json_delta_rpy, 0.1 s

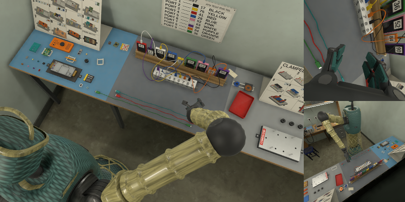R 753 -347 933, 56 11 -82, 77 -44 47, 62. Base. Camera 183 -371 2242, 33 19 -93, 51 -86 0

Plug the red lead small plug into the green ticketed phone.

{"arm": {"position": {"x": -6.2, "y": -20.7, "z": -1.8}, "rotation": {"roll": -2.4, "pitch": 4.0, "yaw": 3.6}, "grip": 0.56}}
